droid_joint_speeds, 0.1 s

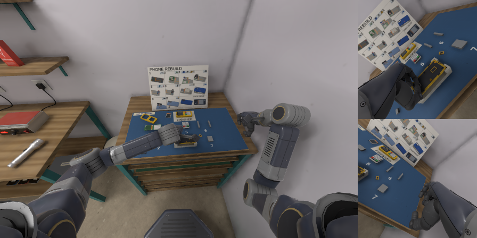R joints 33 33 -10 111 22 -108 -13, 473 -317 147, 0 0 -100, 100 6 0, 25, tips 16 19 107, 17 74 107, 6 44 74, -10 40 66, -21 39 60. L joints 21 53 -83 97 21 -80 60, 488 -9 41, 1 -1 -100, -98 20 -2, 0, tips 17 -37 105, 20 -51 106, 6 -43 74, -10 -41 66, -22 -39 59. Torso joints 564. Base. Camera 112 -2 606, 69 -1 -72, -2 -100 0

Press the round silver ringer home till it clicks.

[-0.01, 0.01, 0.00, -0.03, -0.01, 0.01, 0.00, 0.74, 0.000, 0.000, 0.000, 0.000, 0.000, 0.000, 0.000, 0.000, 0.000, 0.000, 0.000, 0.000, 0.000, 0.000, 0.000, 0.00, -0.06, -0.04, -0.09, -0.06, 0.10, -0.01, 1.00, 0.000, 0.000, 0.000, 0.000, 0.000, 0.000, 0.000, 0.000, 0.000, 0.000, 0.000, 0.000, 0.000, 0.000, 0.000, -0.002, 0.000, 0.000, 0.00]
